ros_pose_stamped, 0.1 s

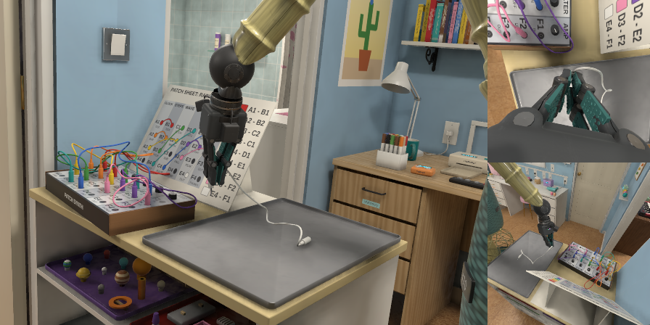R 644 -369 952, 15 -19 -97, -76 -65 0, 5. Base. Camera 329 594 1217, 25 -94 -23, -96 -27 8
pose: {position: {x: 0.6438, y: -0.3694, z: 0.9519}, orientation: {x: 0.901, y: -0.417, z: 0.109, w: 0.053}}
gripper: {position: 0.0054}
base: {forward: 0.0000, left: 0.0000, turn_left: 0.000}

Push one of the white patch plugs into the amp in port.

pose: {position: {x: 0.6882, y: -0.3628, z: 0.9506}, orientation: {x: 0.839, y: -0.502, z: 0.181, w: 0.109}}
gripper: {position: 0.0000}
